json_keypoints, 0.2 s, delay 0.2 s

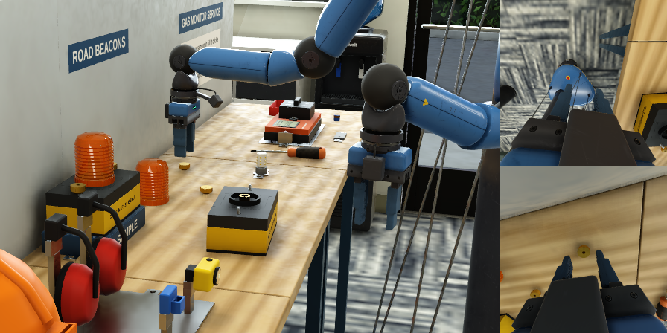R 477 -513 903, 0 0 -100, -60 -80 0, 47. L 379 264 972, -1 0 -100, 71 -71 0, 43. Base. Camera 1061 1412 1426, -35 -90 -27, -93 36 3
{"right": {"points": [477.4, -513.4, 1022.8, 497.1, -486.4, 902.7, 457.1, -540.0, 902.8]}, "left": {"points": [379.4, 263.8, 1092.3, 400.8, 241.3, 972.2, 356.5, 285.9, 972.4]}, "base": [0.0, 0.0, 0.000]}

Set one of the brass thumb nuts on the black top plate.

{"right": {"points": [477.4, -513.2, 1002.8, 495.8, -488.1, 882.7, 458.2, -538.4, 882.8]}, "left": {"points": [379.3, 263.9, 1092.3, 400.9, 241.4, 972.3, 356.5, 286.0, 972.4]}}
